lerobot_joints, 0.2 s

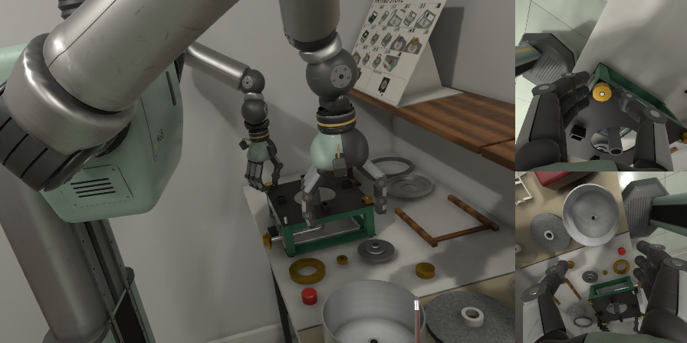R joints 123 14 -117 120 -58 19 17, 409 -31 1093, 0 0 -100, -100 5 0, 99, tips 0 -59 145, 23 58 147, 0 58 147, -23 58 147. L joints 65 105 -98 126 -59 -13 -33, 244 492 922, 1 0 -100, 76 65 0, 35, tips 0 27 145, 23 -25 146, 0 -26 147, -23 -25 146. Torso joints 840. Base. Camera 338 -659 1448, -9 92 -38, 99 3 -17
{"right_j1.pos": 123.2, "right_j2.pos": 13.7, "right_j3.pos": -117.2, "right_j4.pos": 120.5, "right_j5.pos": -57.8, "right_j6.pos": 18.6, "right_j7.pos": 17.5, "right_grip.pos": 79, "right_thumb_x.pos": 0.0, "right_thumb_y.pos": -58.9, "right_thumb_z.pos": 145.3, "right_index_x.pos": 23.0, "right_index_y.pos": 57.9, "right_index_z.pos": 146.7, "right_middle_x.pos": 0.0, "right_middle_y.pos": 58.0, "right_middle_z.pos": 146.8, "right_ring_x.pos": -23.0, "right_ring_y.pos": 58.0, "right_ring_z.pos": 147.1, "left_j1.pos": 64.7, "left_j2.pos": 105.1, "left_j3.pos": -97.6, "left_j4.pos": 126.2, "left_j5.pos": -59.3, "left_j6.pos": -13.0, "left_j7.pos": -32.6, "left_grip.pos": 28, "left_thumb_x.pos": 0.0, "left_thumb_y.pos": 27.0, "left_thumb_z.pos": 145.0, "left_index_x.pos": 23.0, "left_index_y.pos": -24.9, "left_index_z.pos": 146.4, "left_middle_x.pos": 0.0, "left_middle_y.pos": -25.7, "left_middle_z.pos": 146.7, "left_ring_x.pos": -23.0, "left_ring_y.pos": -24.9, "left_ring_z.pos": 146.4, "t1.pos": 840.0, "forward.pos": 0.0, "left.pos": 0.0, "turn_left.pos": 0.0}

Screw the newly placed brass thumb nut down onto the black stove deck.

{"right_j1.pos": 123.1, "right_j2.pos": 13.7, "right_j3.pos": -117.3, "right_j4.pos": 120.5, "right_j5.pos": -57.8, "right_j6.pos": 18.6, "right_j7.pos": 17.4, "right_grip.pos": 79, "right_thumb_x.pos": 0.0, "right_thumb_y.pos": -59.0, "right_thumb_z.pos": 145.2, "right_index_x.pos": 23.0, "right_index_y.pos": 57.6, "right_index_z.pos": 146.6, "right_middle_x.pos": 0.0, "right_middle_y.pos": 57.5, "right_middle_z.pos": 146.7, "right_ring_x.pos": -23.0, "right_ring_y.pos": 57.6, "right_ring_z.pos": 147.0, "left_j1.pos": 64.5, "left_j2.pos": 104.9, "left_j3.pos": -97.3, "left_j4.pos": 126.1, "left_j5.pos": -59.4, "left_j6.pos": -13.1, "left_j7.pos": -5.4, "left_grip.pos": 28, "left_thumb_x.pos": 0.0, "left_thumb_y.pos": 27.4, "left_thumb_z.pos": 145.3, "left_index_x.pos": 23.0, "left_index_y.pos": -24.6, "left_index_z.pos": 145.7, "left_middle_x.pos": 0.0, "left_middle_y.pos": -26.4, "left_middle_z.pos": 146.5, "left_ring_x.pos": -23.0, "left_ring_y.pos": -25.3, "left_ring_z.pos": 146.4, "t1.pos": 840.3, "forward.pos": 0.1, "left.pos": -0.1, "turn_left.pos": 0.0}
